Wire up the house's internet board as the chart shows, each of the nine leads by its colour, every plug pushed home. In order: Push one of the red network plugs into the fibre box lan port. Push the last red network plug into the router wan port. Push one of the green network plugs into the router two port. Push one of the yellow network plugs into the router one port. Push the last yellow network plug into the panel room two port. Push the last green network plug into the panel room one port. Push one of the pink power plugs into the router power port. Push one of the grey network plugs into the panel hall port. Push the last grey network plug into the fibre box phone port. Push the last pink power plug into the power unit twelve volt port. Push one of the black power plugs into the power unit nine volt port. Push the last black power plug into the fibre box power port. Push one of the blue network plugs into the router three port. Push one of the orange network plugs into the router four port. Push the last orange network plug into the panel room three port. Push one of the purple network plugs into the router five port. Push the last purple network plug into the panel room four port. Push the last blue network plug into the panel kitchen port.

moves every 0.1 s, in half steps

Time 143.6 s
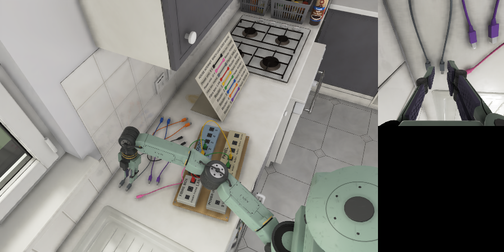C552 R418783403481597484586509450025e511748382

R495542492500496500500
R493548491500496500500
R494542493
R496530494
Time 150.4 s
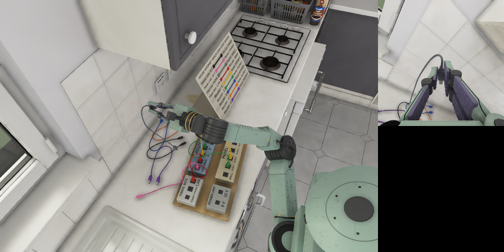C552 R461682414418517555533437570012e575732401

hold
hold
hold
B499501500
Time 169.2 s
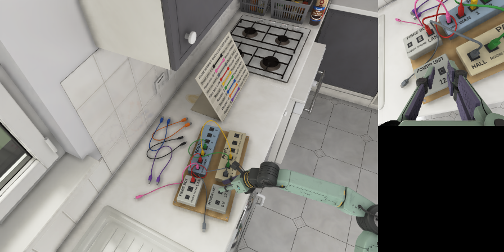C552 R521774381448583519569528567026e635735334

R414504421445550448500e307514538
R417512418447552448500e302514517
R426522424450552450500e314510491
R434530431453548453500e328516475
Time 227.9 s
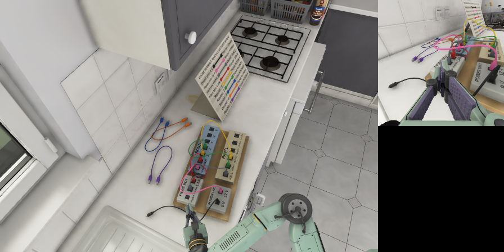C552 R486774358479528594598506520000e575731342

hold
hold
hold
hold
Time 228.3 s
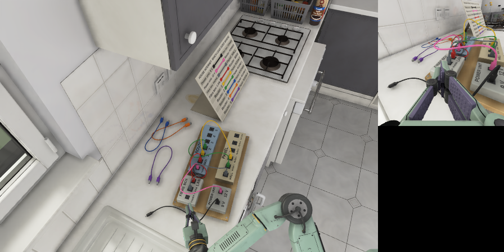C552 R486774359479528594598506520000e575731342

hold
hold
hold
hold
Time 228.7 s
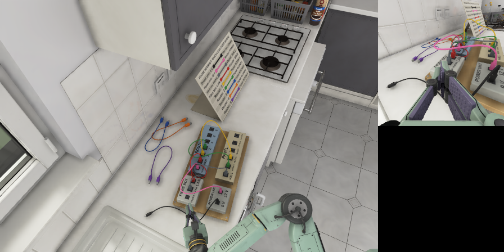C552 R486774359479528594598506520000e575731342

hold
hold
hold
hold
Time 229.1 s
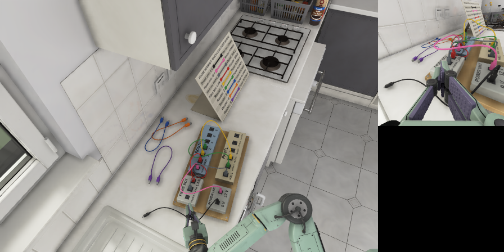C552 R486774359479528594598506520000e575731342

hold
hold
hold
hold
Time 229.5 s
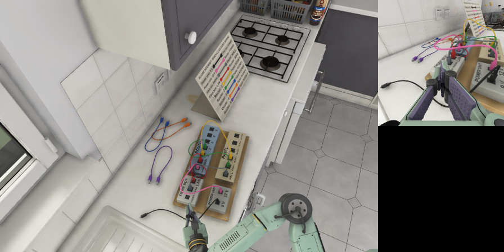C552 R486774359479528594598506520000e575731342

hold
hold
hold
hold
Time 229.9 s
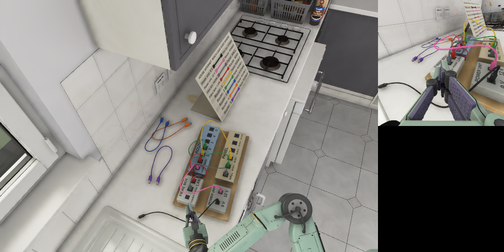C552 R486774359479528594598506520000e575731342

hold
hold
hold
hold
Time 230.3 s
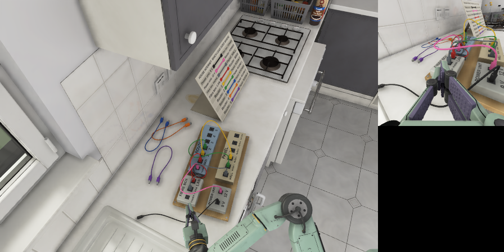C552 R486774359479528594598506520000e575731342

hold
hold
hold
hold
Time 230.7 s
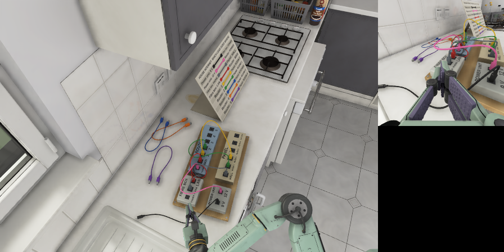C552 R486774359479528594598506520000e575731342

hold
hold
hold
R487504501484508509500
R469510503465516519500
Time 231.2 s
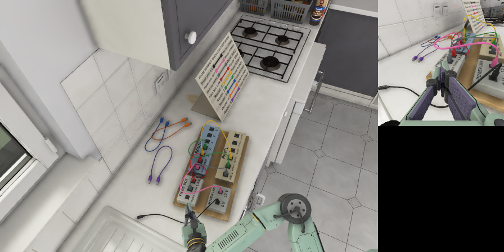C552 R484774359481535592598512516000e575733342

R452514502448532530500
R448514498443542532526
R453512494449542528500e439532492
R468506495463532518500e459498485
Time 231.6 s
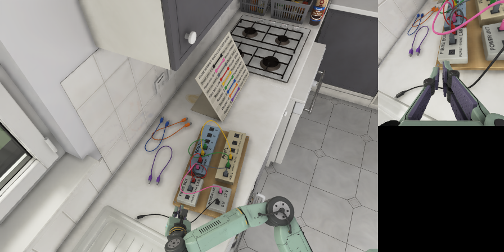C552 R474777358495564577593532480010e563742343

R484500496483516511500e483486489
hold
R500500500500500500500
hold
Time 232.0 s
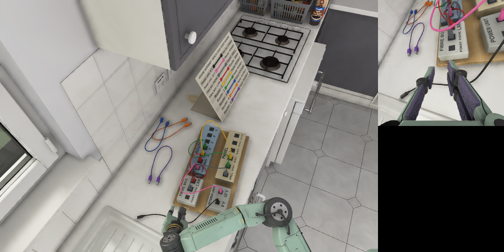C552 R473777358497567574591533474026e561740341

hold
B501500500
B510500500
B524501500
B539501501
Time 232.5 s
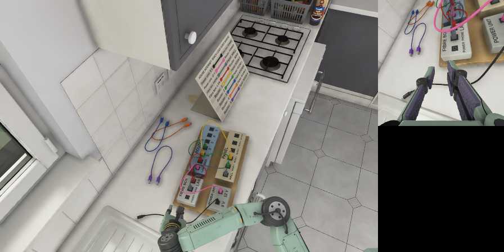C552 R469776359496567574591534474026e557740343

B548501501
B547501501
B538501500
B522501500
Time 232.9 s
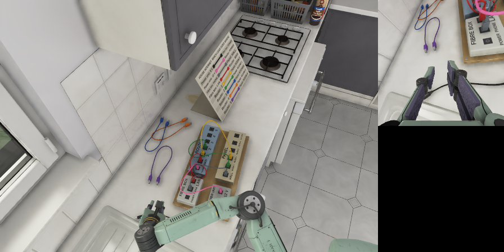C552 R450777365496567574591533474026e538740348

hold
hold
hold
hold
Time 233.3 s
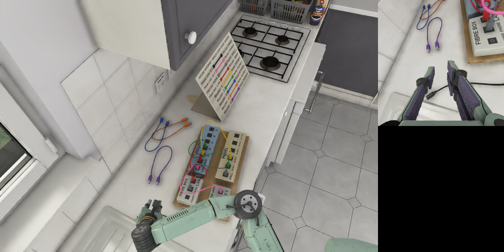C552 R449777365496567574591533474026e537740349

hold
hold
R492500499490512505500
R480504497476524513500
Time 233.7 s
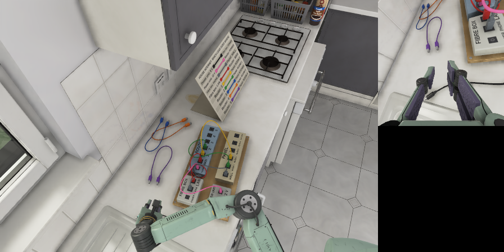C552 R449777365498569572590534471026e536741348

R466506494461540518500e454500479
R459506491449552522500e442502472
R455502488445560522500e438500466
R455508488443564522500e438506465
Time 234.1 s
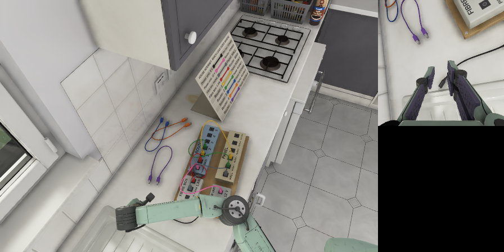C552 R440778363507590544567528431026e524742343

R459506489447564517500
R468508488451560512500
R481512493467544503500
R492514499480526497500
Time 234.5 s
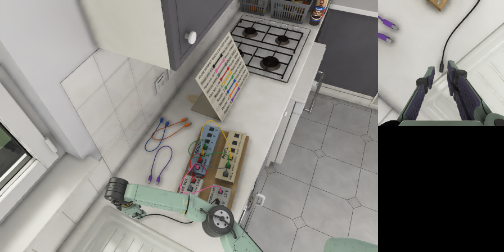C552 R434780361511599508530504405026e511745335

R498510499
R500504500498502499500
hold
hold
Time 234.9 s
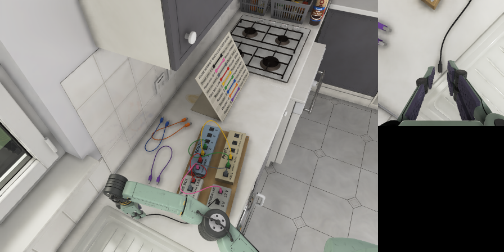C552 R433781361512599503526500403026e509746333

R502516505497500514500
R506534507492500527500e579518569
R512548509490498533500e600526577
R509552503490498533500
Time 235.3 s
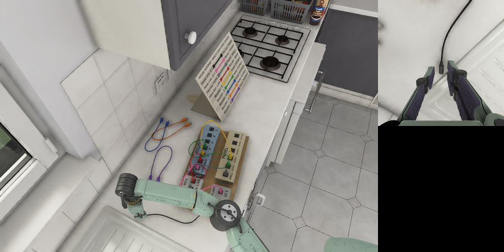C552 R434787362497600500527501404026e522749344

R504548501492498521500
R499536502
R498520499499500502500
hold
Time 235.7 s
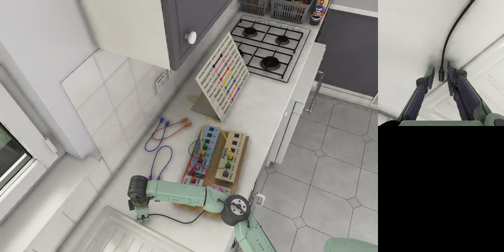C552 R435795362488599497527500404026e529754349

R500500500
R500502500500500500474
hold
hold
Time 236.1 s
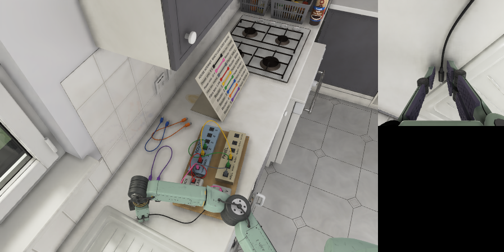C552 R435795362488599497527500404021e529754349

hold
hold
hold
hold
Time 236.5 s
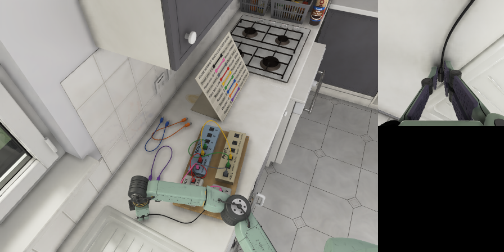C552 R435795362487599497527500404012e529754349

hold
hold
hold
R501478498506494500500
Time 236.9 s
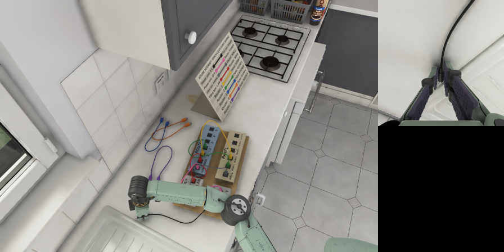C552 R435795362488599497527501404011e529754349

R506456496515486499500
R520434492534470493500
R534426489553458490500
R543426486566446484500
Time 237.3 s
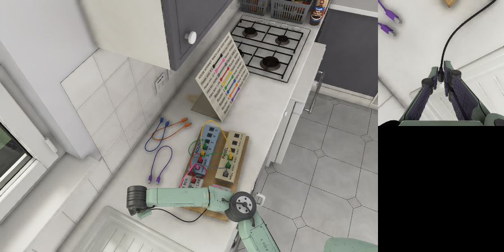C552 R440781360490597523550525417011e532744348

R548432486569442481500
R551440489570442477500
R556450493569442474500e555454497
R564464500571444471500e560482509
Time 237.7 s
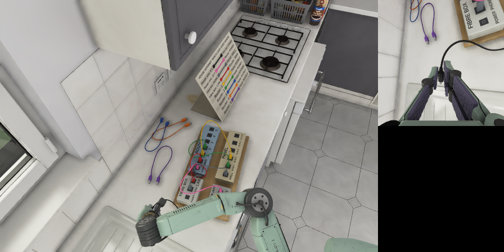C552 R451769358485575564583545467011e544730347

R569482510571448469500e568500519
R575502521573454465500e572506518
R580520525574460461500e572500512
R575528521570472460500e548486498
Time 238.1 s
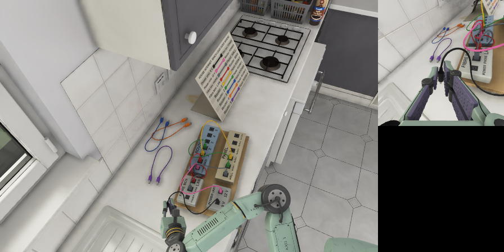C552 R467770362475538589596524517011e559731350

R565530515564486464500e515494499
R546528515548496475500e496504500
R535526521531502484500
R533516531516504491500
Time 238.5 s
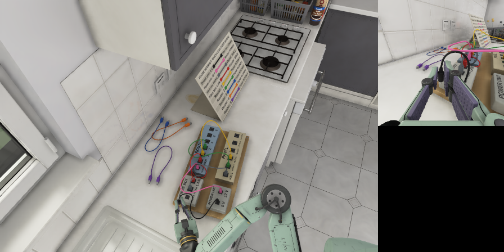C552 R477776366476513596597500524011e561730350

R534510540e545512510
R535506545e562530516
R529504538
R519502524
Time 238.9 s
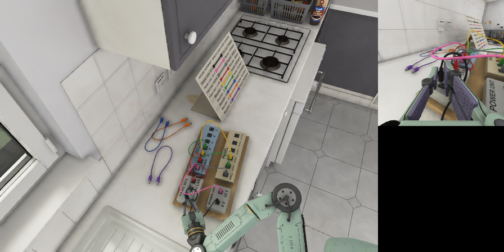C552 R484777374477513597597499523011e571733352

hold
hold
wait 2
R499502497
hold
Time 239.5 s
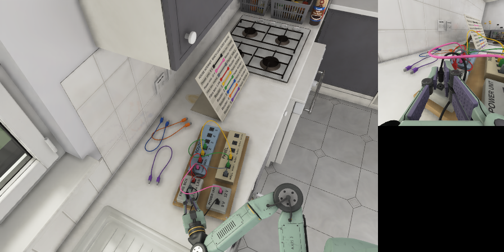C552 R484777375477513597597499523011e572733351

R499508497
R500512500498500499500
R500516500
R499520502496500499500
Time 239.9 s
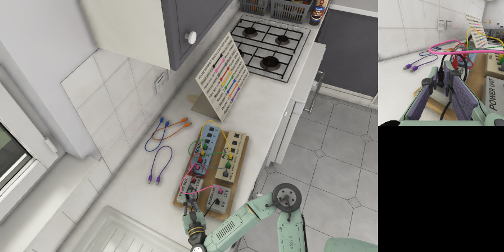C552 R484779374477513596597499523011e572734352

R499526502494498498500
R499528502491498497500
R499526502
hold
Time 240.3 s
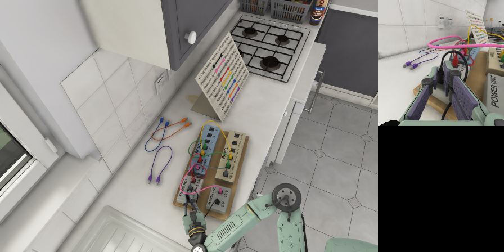C552 R484781374477515596597499524011e572736353

hold
hold
hold
R500510500496500499500
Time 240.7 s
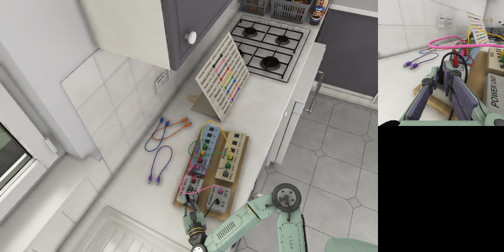C552 R484781374477514596597499524011e572736353

R500504500498500499515
R500502500
R500498500499500502500
hold
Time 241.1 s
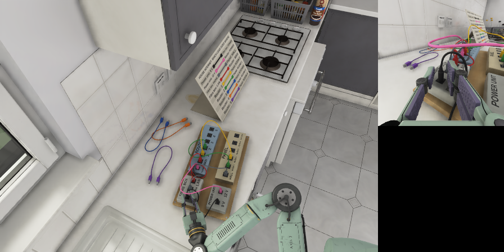C552 R484781374477515596597500524026e572736352

R500498496498500499500
R503492474489500494500
R505486446481498487500
R493480425470492472500e499494497
